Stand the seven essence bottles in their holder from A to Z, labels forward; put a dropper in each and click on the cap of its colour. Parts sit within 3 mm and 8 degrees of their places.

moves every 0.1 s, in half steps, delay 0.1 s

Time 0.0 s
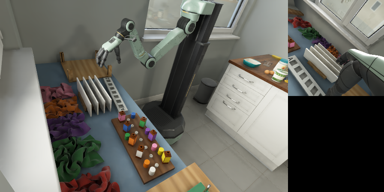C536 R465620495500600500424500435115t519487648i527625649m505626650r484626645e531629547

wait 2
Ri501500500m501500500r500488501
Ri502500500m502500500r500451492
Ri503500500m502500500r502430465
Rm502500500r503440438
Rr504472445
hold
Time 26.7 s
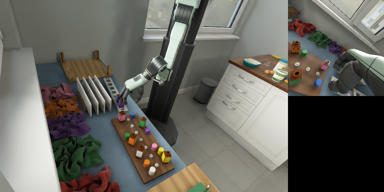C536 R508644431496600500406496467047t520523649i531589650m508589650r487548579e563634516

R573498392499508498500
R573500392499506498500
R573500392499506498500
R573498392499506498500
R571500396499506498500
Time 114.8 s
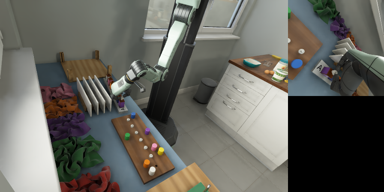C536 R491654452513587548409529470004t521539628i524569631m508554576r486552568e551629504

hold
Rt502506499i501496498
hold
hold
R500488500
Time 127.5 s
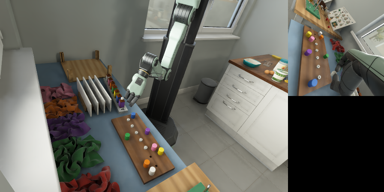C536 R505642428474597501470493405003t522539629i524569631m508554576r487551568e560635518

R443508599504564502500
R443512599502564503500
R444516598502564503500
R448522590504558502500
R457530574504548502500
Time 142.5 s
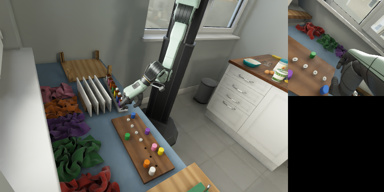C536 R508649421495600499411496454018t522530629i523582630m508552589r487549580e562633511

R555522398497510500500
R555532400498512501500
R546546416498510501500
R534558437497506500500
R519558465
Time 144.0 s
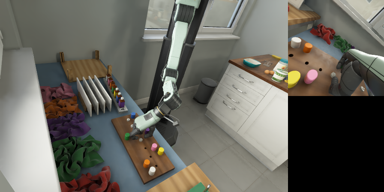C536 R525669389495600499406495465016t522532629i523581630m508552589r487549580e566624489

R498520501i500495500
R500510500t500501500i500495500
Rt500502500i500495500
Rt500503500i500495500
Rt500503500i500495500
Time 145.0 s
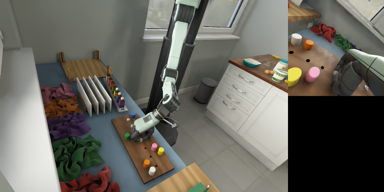C536 R525673389495600498406495465005t522537628i524570630m508552589r487549579e566624490

R500498500t500504499m500500496r500500497
R500494500m500500496r500500497
R500488500m500500496r500500497
R500472500m500500496r500500497
R498452501m500500496r500501497
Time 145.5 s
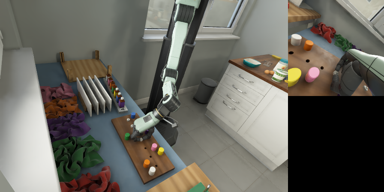C536 R525672389495600498406495465004t522538628i525569630m508552582r487549573e566624490

R494428512
R484414529m500501497r500501497
R470414555
R457424582503498500500
R450444599t501504499i500497499m500501499r500502498
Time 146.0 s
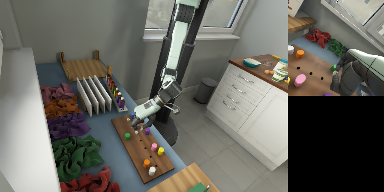C536 R522652395495600497406494465005t522538628i525569630m508553577r487550569e564625492

R443462606503498500500
R441476610503496500500
R442486612
R441494615503498500500
R441500615503498500500
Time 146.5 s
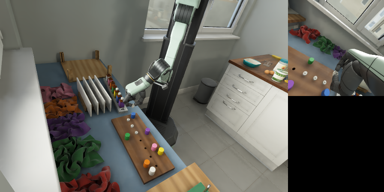C536 R507642424495600497407494462005t522538629i524570631m508554576r487552567e561632510

R440502613501498502500
R440502613501498502500
R440504613503498500500
R442506612503498500500
R446508607501498502500
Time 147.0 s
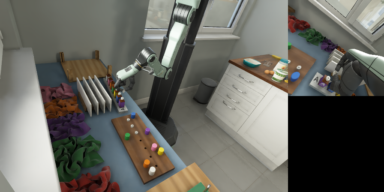C536 R491642456495600498409494460005t522538629i524570631m508554576r487552567e563637528

R447512601501498502500
R449518595
R455526585502498503500
R471534560
R485536530
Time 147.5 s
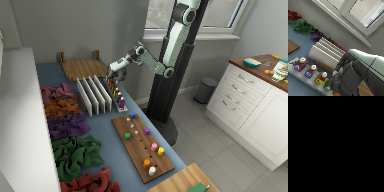C536 R477646483494600498410494457005t522538629i524570631m508554576r487552567e568638538

R494528512
R500516503
R500506500
hold
hold
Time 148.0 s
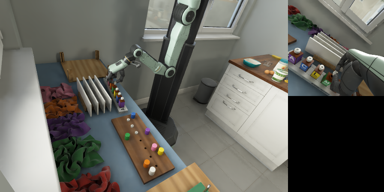C536 R475652488493600499410493457005t522538629i524570631m508554576r487552567e571638540

hold
R500502497502500496500
R502506499501500492500
R500508500500500493500
R498510501
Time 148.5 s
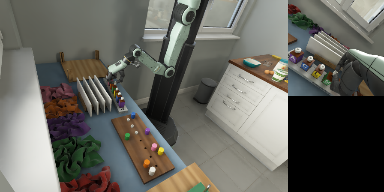C536 R475653487497600499410497457005t522538629i524570631m508554576r487552567e570638539

R500512500
R500512500
R500512500
R500510500
R500510500
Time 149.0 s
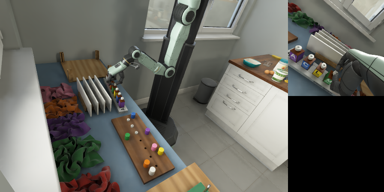C536 R475657487498600499410498457005t522538629i524570631m508554576r487552567e571638539

R500512500
R500512500
R500500500
hold
hold
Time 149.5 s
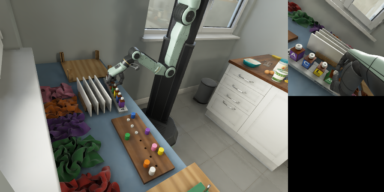C536 R475658487498600499410497457005t522538629i524570631m508554576r487552567e571638540

hold
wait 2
R500500500
Rt500502499i500498499
Rt500499500i500500501
Ri500501500
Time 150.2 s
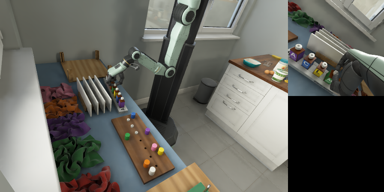C536 R475658487498600499410497457005t522538629i524570631m508554576r487552567e571638540

Rt500499500
R500498500t500499500i500501499
Rt500498500i500502500
R500492500t500494500i499506500m500500501r500499501
R500486500t500492500i498510500m500499506r500498506
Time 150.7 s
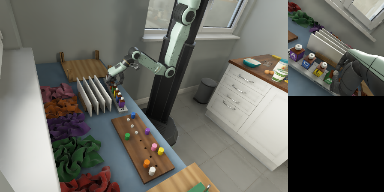C536 R475658487498600499410497457009t522536629i524572631m508554576r487552567e571638540

R500472500t500495500i499509500m500498509r500497508
R504462495502502499500t500499500m500498509r500497508
R517468466500510500500t500502500m499500507r500499506
R533482435500518500500m499500505r500500504
R542488421500522500500
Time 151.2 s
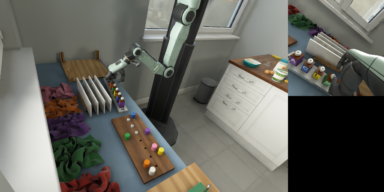C536 R476651485498600499408497460019t522530629i523582631m508552586r487548577e568638538

R543494418500522500500r500500502
R543498418500522500500
R543498416500524500500
R545498412500526500500
R550498404500526500500
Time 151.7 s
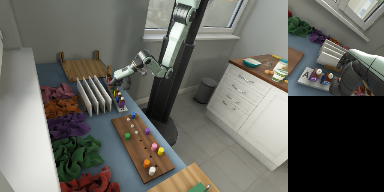C536 R488649462497600500402497482018t522531629i523583631m507552589r487548580e564637530

R554500396500528500500
R556502392499530498500
R556504392497530500500
R557506394500530500500
R554510396500530500500
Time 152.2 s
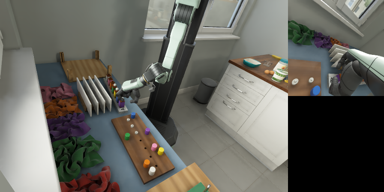C536 R502649434496600501401496510018t522531629i523583631m507552589r487548580e561632507

R550516404500526500500
R544524417499522498500
R539528426497522500500
R534540437497518500500
R528554446499514498500
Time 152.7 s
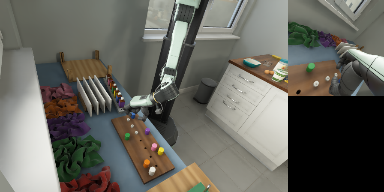C536 R515655408495600502406495535018t522531629i523583631m507552589r487548580e563620483

R517554466499508498500
R508544487499504498500
R500528500
hold
hold
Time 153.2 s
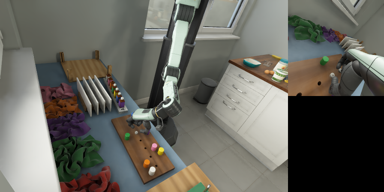C536 R520667400496600503410495542018t522531629i523583631m507552589r487548580e563614475

hold
R500510500i500498499
R500520500498498501500t500504500i500495500
R500524500i500495500
R500524500t500504500i500495500
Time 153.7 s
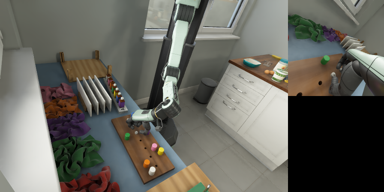C536 R519669400496600502409495542016t522531629i523581630m507552589r487548580e563614476

R500520500i501495500
R500514500t500502500i501495500
Rt500502500i501495500
R500502503t500503500i500495500
Ri500495500
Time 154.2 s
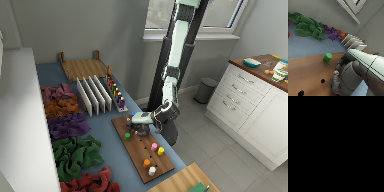C536 R519673400495600501409495541007t522536628i524573631m507552589r487548580e564614476

Rt500501500i499500500
Ri501498499r500500499
Rt501502499i501496498m501500497r500500497
Rt501502499m501500496r500500496
Rt501504499i501495498
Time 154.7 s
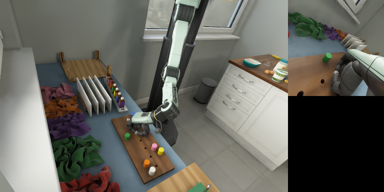C536 R519673401496600501409495541005t522538628i525571631m508552589r487548579e564615476

Rm500500496r500500496
R500496500m500500496
R500488500m500500496r500500497
R500472500m500500496r500501497
R498454501
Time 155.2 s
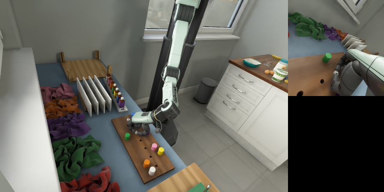C536 R519672401496600502409495541004t522538629i525570630m508552582r487548573e564615476

R492434516500496500500m500500496r500501497
R483422532501492502500
R475432547501488502500m500501498r500501497
R471448560500484500500
R463458570501482502500i500496499m500502499r500502499
